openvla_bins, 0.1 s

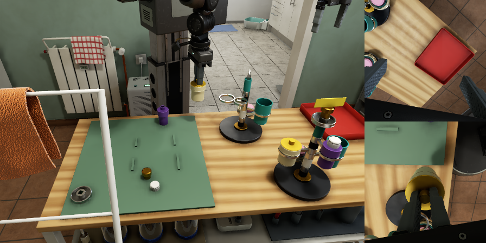R 61 -154 977, 0 81 58, -33 -55 77, 15. L 493 -325 892, 0 81 58, 87 -29 40, 110. Base. Camera 647, 0 -81 -58

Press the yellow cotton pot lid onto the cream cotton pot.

145 123 123 128 129 128 1 128 128 128 128 128 128 255 128 128 128
